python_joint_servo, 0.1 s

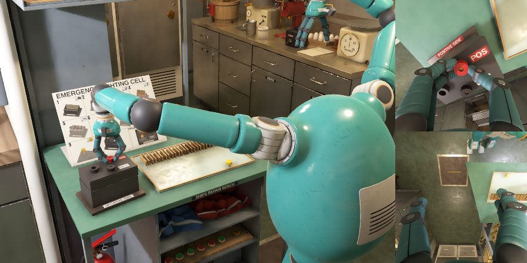R joints 155 80 -103 92 135 -115 -44, 328 -270 457, 0 0 -100, 0 100 0, 126, tips 0 -75 146, 12 74 147, -12 74 147. L joints 101 87 -100 73 -70 82 -123, 478 524 135, 0 1 -100, -58 -81 -1, 16, tips 0 19 145, 12 -15 146, -12 -12 146. Torso joints 481. Base. Camera -717 938 843, 75 -49 -45, -55 -83 -1
right.servo_j([2.710, 1.389, -1.797, 1.600, 2.356, -2.003, -0.761])
right.gripper.move(0.126)
right.move_thumb(0.000, -0.075, 0.146)
right.move_index(0.012, 0.074, 0.147)
right.move_middle(-0.012, 0.074, 0.147)
left.servo_j([1.756, 1.517, -1.744, 1.268, -1.226, 1.432, -2.138])
left.gripper.move(0.016)
left.move_thumb(0.000, 0.019, 0.145)
left.move_index(0.012, -0.015, 0.146)
left.move_middle(-0.012, -0.012, 0.146)
torso.move(0.481)
base.move(0.000, 0.000, 0.000)

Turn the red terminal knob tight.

right.servo_j([2.710, 1.391, -1.797, 1.600, 2.355, -2.004, -0.763])
left.servo_j([1.756, 1.511, -1.742, 1.269, -1.219, 1.436, -2.143])
left.gripper.move(0.001)
left.move_thumb(0.000, -0.003, 0.135)
left.move_index(0.012, 0.005, 0.137)
left.move_middle(-0.012, 0.005, 0.138)
